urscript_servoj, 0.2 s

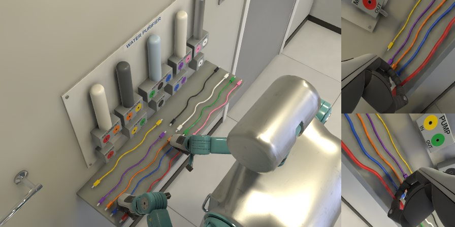R joints 5 14 -37 102 -20 -74 35, 398 -162 918, 1 -27 -96, 100 2 0, 0, tips 19 35 107, 20 51 109, 6 44 70. L joints 3 15 -34 104 -20 -74 34, 393 179 920, 0 26 -97, -100 -1 0, 0, tips 18 -35 106, 20 -51 108, 6 -44 69. Torso joints 503. Base. Camera -47 496 2273, 35 -46 -81, -79 -61 0
servoj([0.0846, 0.2409, -0.6422, 1.7749, -0.3565, -1.3002, 0.6091]) # right
rq_move(255) # right
set_thumb([0.019, 0.035, 0.107]) # right
set_index([0.020, 0.051, 0.109]) # right
set_middle([0.006, 0.044, 0.070]) # right
servoj([0.0439, 0.2559, -0.5904, 1.8119, -0.3520, -1.2946, 0.5956]) # left
rq_move(255) # left
set_thumb([0.018, -0.035, 0.106]) # left
set_index([0.020, -0.051, 0.108]) # left
set_middle([0.006, -0.044, 0.069]) # left
set_torso([0.503])
set_base([0.000, 0.000, 0.0000])

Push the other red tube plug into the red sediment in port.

rq_move(254) # right
set_thumb([0.019, 0.042, 0.104]) # right
set_index([0.020, 0.044, 0.104]) # right
set_middle([0.006, 0.044, 0.067]) # right
set_thumb([0.018, -0.042, 0.103]) # left
set_index([0.021, -0.043, 0.103]) # left
set_middle([0.007, -0.044, 0.066]) # left
